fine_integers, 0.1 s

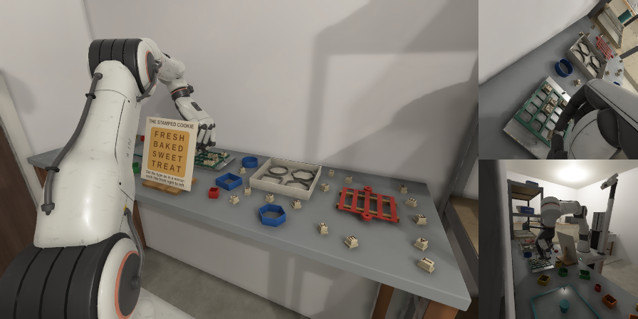R 632 278 867, -16 18 -97, 7 -98 -19, 0, tips 24 50 155, 26 80 157, 9 64 89, -14 61 80, -31 59 72. Base. Camera -25 -268 1189, 81 44 -39, 47 -88 -2
63184,27751,86721,-29417,-1282,2284,20,2398,5040,15464,2583,7972,15672,909,6407,8918,-1418,6099,7951,-3113,5942,7177,0,0,0

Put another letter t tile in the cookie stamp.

63250,27721,86311,-29543,-1020,2214,37,2519,5928,15061,2712,7257,15289,910,6415,8918,-1438,6135,7927,-3024,5874,7258,5,-9,1
